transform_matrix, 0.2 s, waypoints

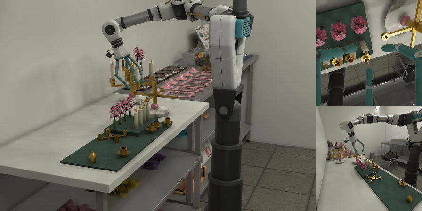R 553 -311 205, -33 -20 -92, -59 -72 37, 61, tips 0 -37 199, 32 18 199, -32 18 199. Base. Camera -466 1800 728, 38 -89 -26, -92 -39 0
matrix: 0.738 -0.586 -0.334 0.553 -0.664 -0.720 -0.205 -0.311 -0.120 0.373 -0.920 0.205; gripper: 0.061; thumb: 0.000 -0.037 0.199; index: 0.032 0.018 0.199; middle: -0.032 0.018 0.199
base: 0.000 0.000 0.000

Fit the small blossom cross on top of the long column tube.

matrix: 0.812 -0.510 -0.284 0.550 -0.565 -0.809 -0.164 -0.241 -0.146 0.293 -0.945 0.207; gripper: 0.060
base: 0.000 0.001 0.000
